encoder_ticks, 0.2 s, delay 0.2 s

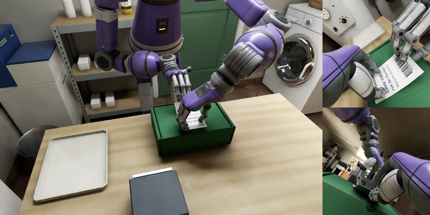R joints 15 15 -57 116 -89 -60 85, 401 1 111, 84 -1 -53, 53 -4 84, 17, tips 15 31 124, 21 63 125, 4 63 126, -13 63 122. L joints 83 28 -68 87 88 -66 -43, 488 -2 94, -1 0 -100, 1 100 0, 36, tips 15 -22 124, 21 -73 125, 4 -73 124, -12 -75 122. Torso joints 454. Base. Camera 904 -179 519, -75 14 -64, 21 98 -2
2218,2224,1401,3364,1032,1363,3013,17,15,31,124,21,63,125,4,63,126,-13,63,122,2988,2367,1270,3033,3044,1302,1563,36,15,-22,124,21,-73,125,4,-73,124,-12,-75,122,454,0,0,2048

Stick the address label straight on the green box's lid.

2198,2235,1394,3388,1020,1356,3007,25,15,25,124,21,69,126,4,69,126,-13,69,122,2995,2371,1271,3043,3042,1292,1578,38,15,-20,124,21,-73,126,4,-74,125,-12,-75,122,454,0,0,2048
